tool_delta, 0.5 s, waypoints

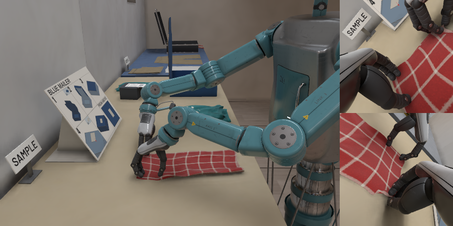R -95 487 954, -6 100 0, -22 -1 -98, 4, tips 15 39 123, 22 57 125, 4 58 126. L -70 488 803, 0 100 0, 99 0 -15, 43, tips 15 -18 124, 21 -76 125, 4 -77 125. Base. Camera 503, -1 34 94, 100 2 0

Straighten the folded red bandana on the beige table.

R497487501506501501521t501486501i498515500m500510499 L498501503499500500502t499502500i501499500m499500501 B500500500
